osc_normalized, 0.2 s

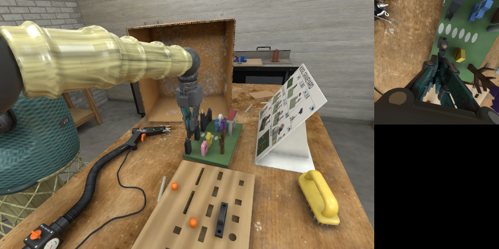R 726 -86 130, 0 1 -100, 88 -47 0, 7. Base. Camera 706 -678 479, 0 86 -51, 100 -5 -8

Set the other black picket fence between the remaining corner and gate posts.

[-0.003, 0.001, -0.027, 0.000, 0.000, 0.000, 0.99, 0.000, 0.000, 0.000]
